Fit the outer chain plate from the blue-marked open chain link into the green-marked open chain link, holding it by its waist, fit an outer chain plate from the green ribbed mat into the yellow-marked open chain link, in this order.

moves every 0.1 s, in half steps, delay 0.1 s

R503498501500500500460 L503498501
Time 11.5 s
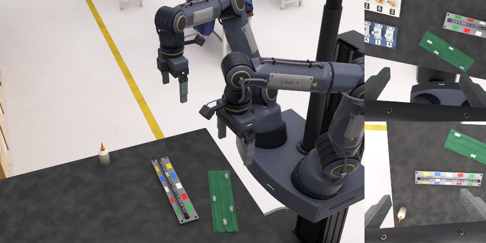C537 R488691541500600500546500411110e532648604 L527692472500600500454500589110e603647479

R501504497499504498460
R499512494498510496460
R496528487496522491500 L501500502
R495544476494536487500
R492560470494546483460
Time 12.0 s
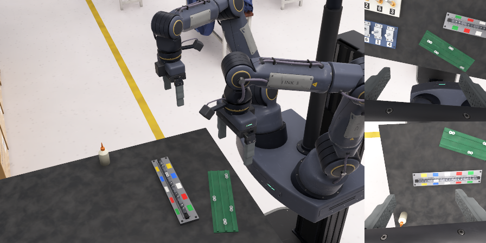C537 R487697538506600497531495405081e530648602 L527692472500600500454500589110e603647479

R490568467492554479460
R489570470489556479460
R489572470489556479463
R490574471491556478500
R491572473490554480500
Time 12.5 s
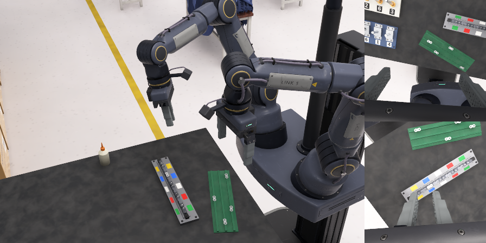C537 R484717529521596483479487403015e523651597 L527692472500600500454500589110e603647479

R490574476490556480500
R492574479489556479500
R491576482489558479500
R492576484492556479500
R493574486492554479500
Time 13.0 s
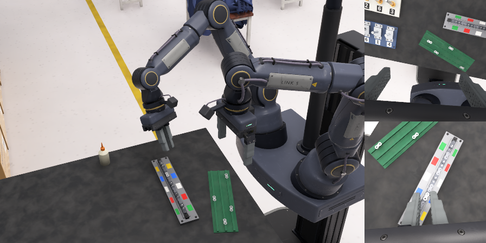C537 R481737523525589463431490429015e518654596 L527692472500600500454500589110e603647479

R495572489490554480500
R495566494491548482500
R496552497493538486500
R497540499496528491500
R500524500497518495500
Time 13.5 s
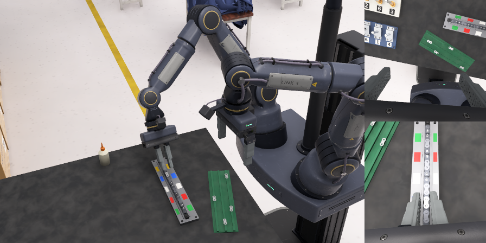C537 R479754521521583448408499462015e513658595 L526692472500600500454500589110e603647479

R503512501498510496500
R503504501
hold
hold
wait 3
R503496501
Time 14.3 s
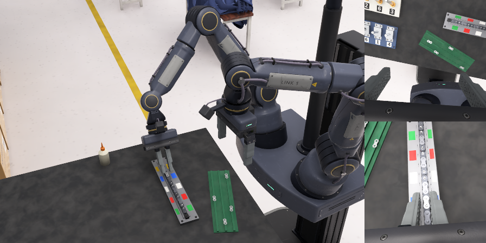C537 R479755521520582446406500466015e512658595 L527692472500600500454500589110e603647479

hold
hold
R503502501
R502508499
R502516499500502500500
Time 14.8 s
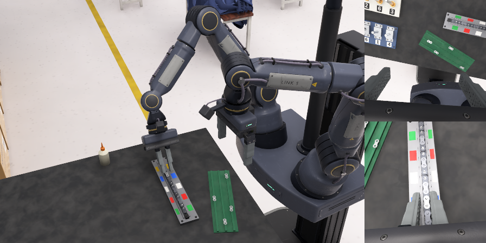C537 R479756521520582446406500466015e512658595 L527692472500600500454500589110e603647479

R500516500
R501510502
R501504502
hold
hold
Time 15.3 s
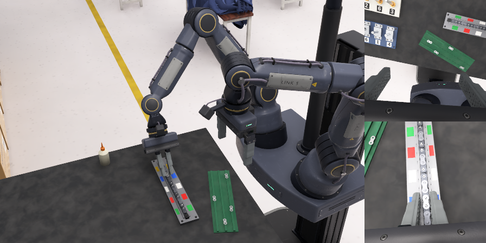C537 R479759521519582446406500467015e510659595 L527692472500600500454500589110e603647479

hold
R503498501498500501495
hold
R502498499500500500495
hold
R501500502
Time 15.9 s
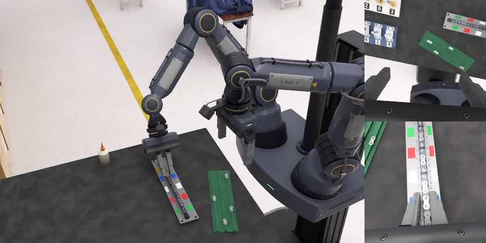C537 R479758521519582446406500467009e510659595 L527692472500600500454500589110e603647479

R501500502500500500497
hold
hold
R503498501
hold
hold
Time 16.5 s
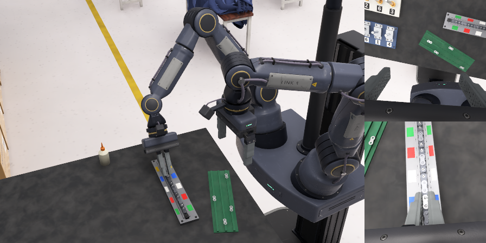C537 R479759521519582446406500467007e510659595 L526692472500600500454500589110e603647479

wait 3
R503496501
R503490501
R503484501
R505480497
R509478478
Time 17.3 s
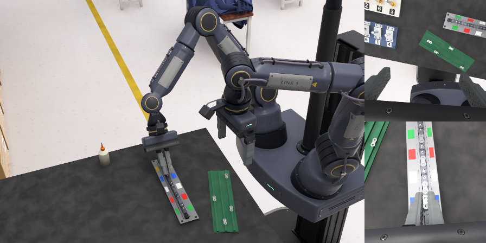C537 R480756521519582446406500467007e512658595 L527692472500600500454500589110e603647479

R515480454
R526486427
R534492407
R537498399
R534502403
